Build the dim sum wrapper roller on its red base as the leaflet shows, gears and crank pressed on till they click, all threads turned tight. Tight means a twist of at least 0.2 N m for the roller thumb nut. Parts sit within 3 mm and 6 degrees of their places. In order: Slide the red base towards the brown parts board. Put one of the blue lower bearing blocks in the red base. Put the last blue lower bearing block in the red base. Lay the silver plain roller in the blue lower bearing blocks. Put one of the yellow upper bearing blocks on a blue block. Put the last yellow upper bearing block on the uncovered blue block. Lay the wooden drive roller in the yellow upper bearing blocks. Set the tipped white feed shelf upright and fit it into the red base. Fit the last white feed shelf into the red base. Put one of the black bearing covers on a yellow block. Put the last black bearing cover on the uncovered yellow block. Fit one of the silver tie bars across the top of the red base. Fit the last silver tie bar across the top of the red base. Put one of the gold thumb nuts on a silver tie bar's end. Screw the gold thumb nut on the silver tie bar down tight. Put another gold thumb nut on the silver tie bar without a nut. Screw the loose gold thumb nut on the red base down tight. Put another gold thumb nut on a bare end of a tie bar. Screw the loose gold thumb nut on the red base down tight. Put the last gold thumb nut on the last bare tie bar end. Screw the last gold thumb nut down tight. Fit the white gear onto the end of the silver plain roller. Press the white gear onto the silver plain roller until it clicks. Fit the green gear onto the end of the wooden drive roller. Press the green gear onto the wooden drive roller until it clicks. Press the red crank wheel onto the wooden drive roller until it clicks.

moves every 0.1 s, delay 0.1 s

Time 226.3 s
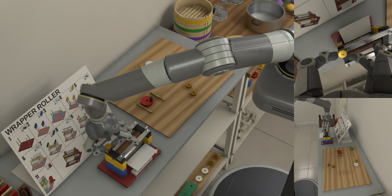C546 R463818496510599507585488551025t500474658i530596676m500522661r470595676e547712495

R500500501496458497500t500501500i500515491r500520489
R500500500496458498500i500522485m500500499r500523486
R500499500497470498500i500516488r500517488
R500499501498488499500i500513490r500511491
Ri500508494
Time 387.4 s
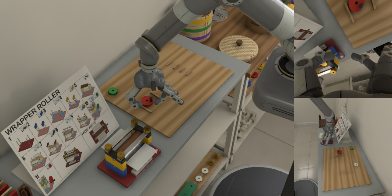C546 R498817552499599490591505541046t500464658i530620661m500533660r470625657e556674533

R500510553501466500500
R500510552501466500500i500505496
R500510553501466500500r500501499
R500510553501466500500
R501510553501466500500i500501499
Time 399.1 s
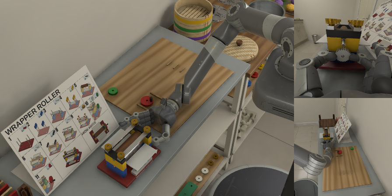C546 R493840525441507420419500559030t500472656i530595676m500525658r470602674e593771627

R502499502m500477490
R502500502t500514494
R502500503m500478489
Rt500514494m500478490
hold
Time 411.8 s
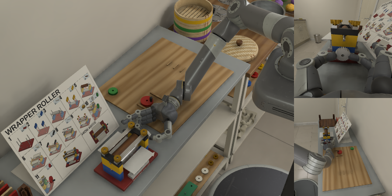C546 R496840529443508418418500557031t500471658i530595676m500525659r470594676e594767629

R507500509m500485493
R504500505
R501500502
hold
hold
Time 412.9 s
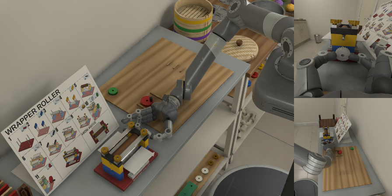C546 R495840528443508418418500557031t500471658i530595676m500525659r470594676e593768628

R495499493t500509497e495502497
R496500495
R496500496
R496500495
R496500495
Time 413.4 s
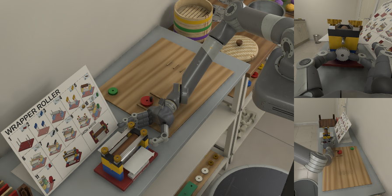C546 R491840523443508418418500557031t500470658i530595676m500525659r470594676e590770626

R498500496
hold
hold
hold
hold
R498501498
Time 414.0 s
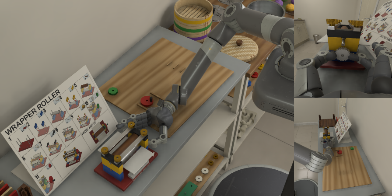C546 R490840522443507418418500558031t500470659i530595676m500525659r470594676e589771625

R497502496t500515493i500503499m500478488r500503499
R496502495t500521490m500469481
R496502494t500521490i500501499m500469481r500501500
R495503493i500499500
R494503492i500498501m500469483r500498501
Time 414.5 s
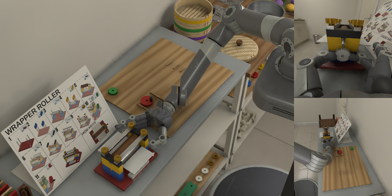C546 R489840521443507418418500558030t500471657i530597675m500524657r470597675e588772625

R492503490m500470485
R491503489
R490504486
R489504484
hold
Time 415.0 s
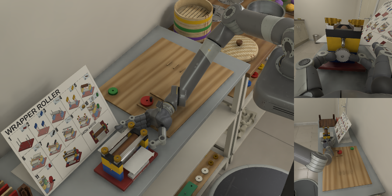C546 R489840520442507419418500558030t500471655i530595676m500524655r470595676e587773624

Rm500471488r500499500
hold
R492504487
hold
R494503491t500519494i500499500m500473489
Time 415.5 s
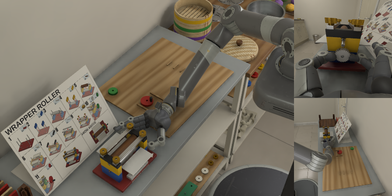C546 R488841519442507419418500558030t500471655i530595676m500524656r470594676e587773623

R498502496t500517495m500475491
R501500499t500516495m500477491
R504499502m500478491
R505498504t500513495m500480492
R504498505m500479490
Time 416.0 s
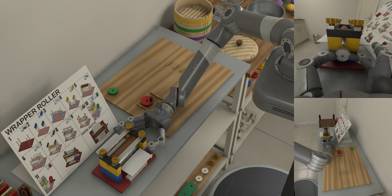C546 R489840519443508418418500557031t500472657i530594676m500525659r470594676e588772624

R503499505
Rm500478489
hold
hold
R500500499
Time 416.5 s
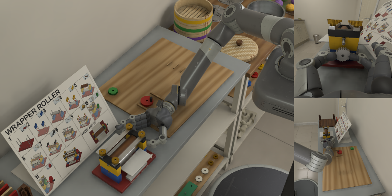C546 R490840521443508418418500557031t500472657i530594676m500525659r470594676e588771625

hold
hold
R503500505
R507500509t500511496m500480490
R509500511t500510497m500481491
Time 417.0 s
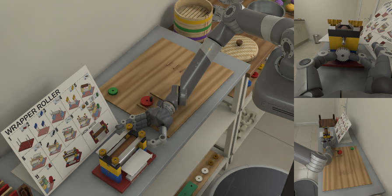C546 R490840522443508419418500558031t500472657i530594676m500525659r470594676e590771626

R509500511m500482491
R508500511t500509497m500483492
R508500510m500484492
R508500510
R507500509
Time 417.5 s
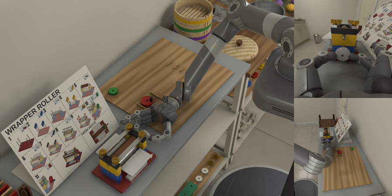C546 R495840528443508419418500558031t500471658i530594676m500525659r470594676e594768629

R504500506m500485493
hold
hold
hold
hold
R495500494
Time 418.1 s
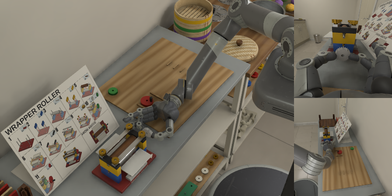C546 R497840530443508418418500558031t500471658i530594676m500525659r470594676e595767629

R490500487500501500500
R487501483500502500500
R488501484500502500500
R491499488
R495500492
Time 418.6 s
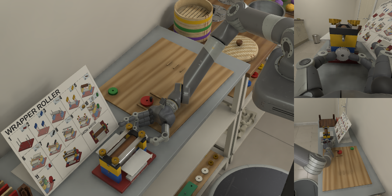C546 R491840524441507419419500559031t500471658i530594676m500525659r470594676e592772626

R496500495t500509497e494499498
R496500495e493497498
R496500495e493499497
R496500495
R498499497
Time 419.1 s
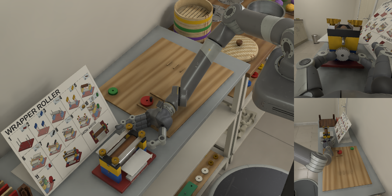C546 R489840520441507420419500559031t500470658i530594676m500525659r470594676e588772624

R499499499
hold
hold
hold
R499500498t500514494i500503499m500477488r500503499
R497500496t500520490m500469480
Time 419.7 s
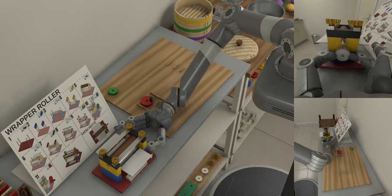C546 R488840520441507420419500559031t500470658i530594676m500525659r470594676e588772624

R497500495t500521490i500502499m500468480r500502500
R496500494m500469481r500499500
R495501493t500520492i500499501m500469482r500498501
R494501492i500499501
R493501491t500520492m500470485
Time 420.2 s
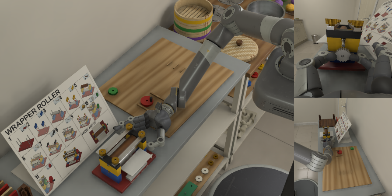C546 R488840519441507420419500559030t500471656i530596675m500525657r470595676e587773624

R492501490e491501495
R492501489e491501495
R492501489
R492501489
hold
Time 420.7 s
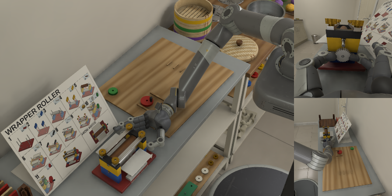C546 R487840519441507420419500559030t500472655i530595676m500525657r470595676e586772623

hold
R495501492
R497500497
R500500500
R502500502
R502500502
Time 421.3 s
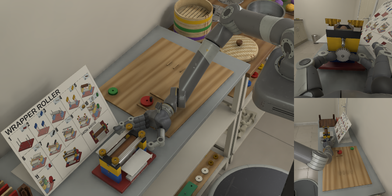C546 R488840519441507420419500559030t500472657i530595676m500525658r470595676e586772624

Rt500520490i500499500m500469482r500499500
hold
R500500501
Rt500515493m500475487
Rt500505498m500490497
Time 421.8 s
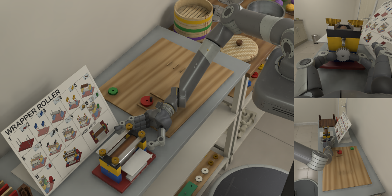C546 R488840520441507420419500559030t500472657i530594676m500525659r470594676e587771624

R500499500t500499500m500500501
R500499499t500498500m500501500
R501500500t500497500m500502499
R503500503t500496500m500503499
R505500506m500503499
